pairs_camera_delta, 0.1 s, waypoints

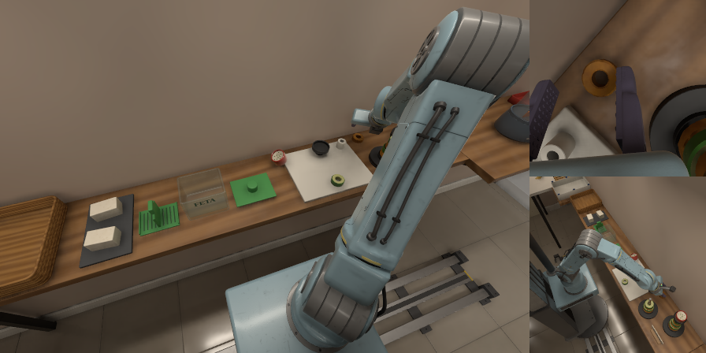R 368 -172 789, 16 8 98, 96 22 -17, 51. Base. Camera 573, 0 -63 -78

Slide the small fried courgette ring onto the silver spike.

position x=+0 y=+1 z=+2 rotation rx=+0.0 ry=-0.1 rz=-0.2 | base forward=+0 left=+0 turn_left=+0.0
